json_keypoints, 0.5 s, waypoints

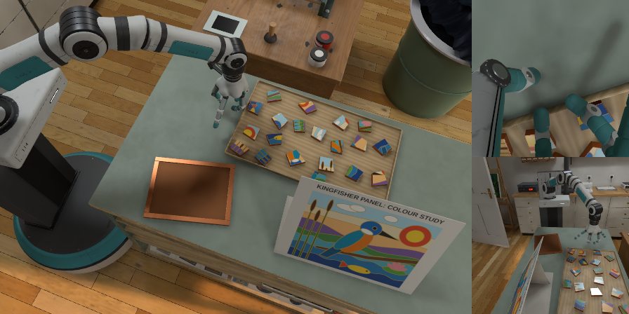R 678 342 50, 0 0 -100, 100 9 0, 36, tips 0 -30 147, 112 -36 129, 17 17 143, -21 12 142, -112 -36 129. Base. Camera 818 -372 1113, -6 43 -90, 97 23 4
{"arm": {"points": [678.5, 342.3, 170.4, 650.3, 339.9, 50.5, 706.4, 345.0, 50.4], "thumb": [0.0, -30.4, 146.8], "index": [112.1, -36.0, 129.5], "middle": [16.8, 17.3, 143.3], "ring": [-21.2, 11.5, 141.9], "little": [-112.0, -36.1, 129.3]}, "base": [0.0, 0.0, 0.000]}

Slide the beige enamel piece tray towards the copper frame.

{"arm": {"points": [678.7, 342.2, 170.5, 650.8, 339.8, 50.5, 706.5, 344.8, 50.5], "index": [112.0, -35.9, 129.5], "middle": [16.2, 17.2, 143.5], "ring": [-21.1, 11.9, 141.8]}, "base": [19.2, 63.0, -0.125]}
